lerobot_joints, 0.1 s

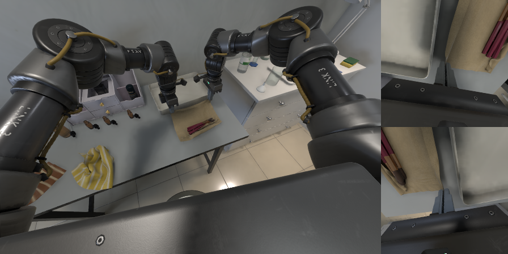R joints 101 16 -123 68 -66 21 39, 637 -225 63, 0 0 -100, 97 24 0, 2. L joints 102 -9 -122 65 -64 25 90, 583 -2 63, 0 0 -100, -97 -24 0, 2. Torso joints 628. Base. Head -11 55. Camera 121 -13 562, 56 -11 -82, -19 -98 0
{"right_j1.pos": 101.5, "right_j2.pos": 16.2, "right_j3.pos": -122.8, "right_j4.pos": 68.1, "right_j5.pos": -66.1, "right_j6.pos": 20.9, "right_j7.pos": 39.2, "right_grip.pos": 2, "left_j1.pos": 101.9, "left_j2.pos": -9.0, "left_j3.pos": -121.9, "left_j4.pos": 65.1, "left_j5.pos": -63.6, "left_j6.pos": 24.7, "left_j7.pos": 90.4, "left_grip.pos": 2, "t1.pos": 627.6, "forward.pos": 0.0, "left.pos": 0.0, "turn_left.pos": 0.0, "pan.pos": -10.8, "tilt.pos": 55.4}

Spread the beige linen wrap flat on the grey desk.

{"right_j1.pos": 101.3, "right_j2.pos": 16.1, "right_j3.pos": -122.8, "right_j4.pos": 67.9, "right_j5.pos": -65.9, "right_j6.pos": 20.7, "right_j7.pos": 39.2, "right_grip.pos": 0, "left_j1.pos": 101.8, "left_j2.pos": -8.9, "left_j3.pos": -121.9, "left_j4.pos": 65.1, "left_j5.pos": -63.5, "left_j6.pos": 24.3, "left_j7.pos": 90.4, "left_grip.pos": 1, "t1.pos": 627.7, "forward.pos": 0.2, "left.pos": 0.0, "turn_left.pos": 0.0, "pan.pos": -10.8, "tilt.pos": 55.4}
